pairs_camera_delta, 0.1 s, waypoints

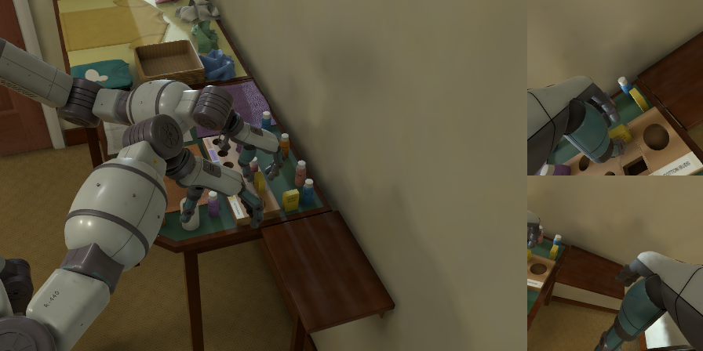R -92 84 1231, -3 73 68, 100 -1 6, 119, tips 21 -14 152, 30 130 154, 6 130 155. L -8 -3 1556, -2 74 68, -96 18 -23, 33, tips 21 -31 153, 30 -85 154, 6 -85 155. Base. Camera 1134, 3 -73 -68

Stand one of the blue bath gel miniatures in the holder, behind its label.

R: position x=+0 y=+0 z=+1 rotation rx=+0.0 ry=-0.7 rz=-0.5 | L: position x=+2 y=-10 z=-9 rotation rx=+0.0 ry=+0.0 rz=+0.0 thumb thumb_x=+0 thumb_y=+0 thumb_z=+0 index index_x=+0 index_y=+1 index_z=+0 middle middle_x=+0 middle_y=+0 middle_z=+0 | base forward=+0 left=+0 turn_left=+0.0
